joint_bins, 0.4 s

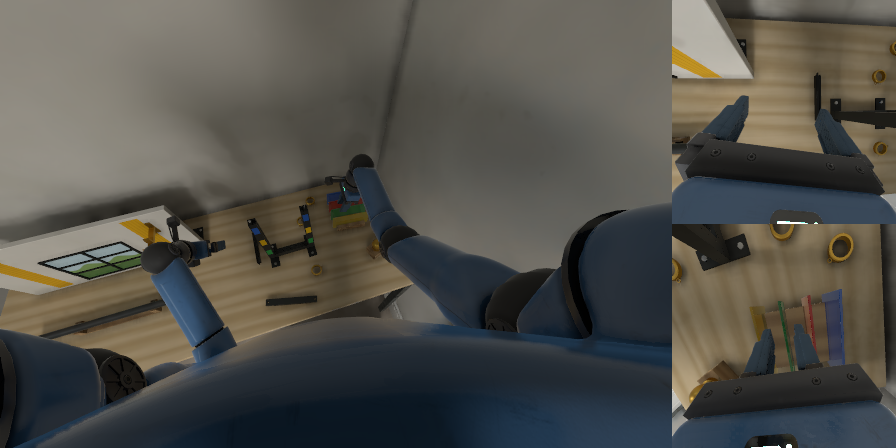R joints -4 31 54 15 -85 89, 608 -122 106, -1 26 -97, 100 6 0, 30. L joints 27 -6 115 14 -83 152, 469 355 191, 50 -2 -87, -4 -100 0, 94. Torso joints 773. Base. Camera 94 -11 920, 47 -8 -88, -16 -99 0

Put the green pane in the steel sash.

128 134 100 129 149 120 80 128 128 129 128 128 128 255 128 128 128 128
